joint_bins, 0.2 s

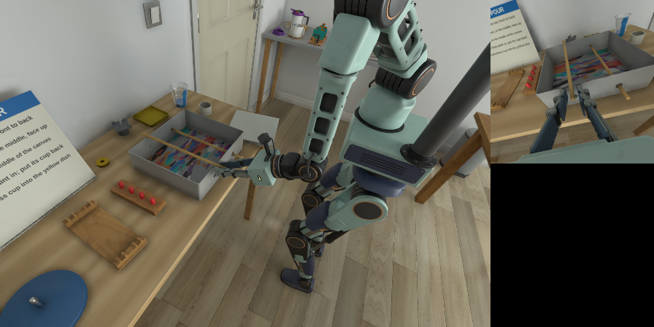R joints -61 52 6 128 -115 64 -2, 404 315 89, 86 1 -50, 1 -100 0, 24. Torso joints 410. Base. Camera 154 784 641, 26 -67 -70, -89 -44 9

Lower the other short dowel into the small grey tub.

119 143 125 123 130 150 140 45 128 128 128 128
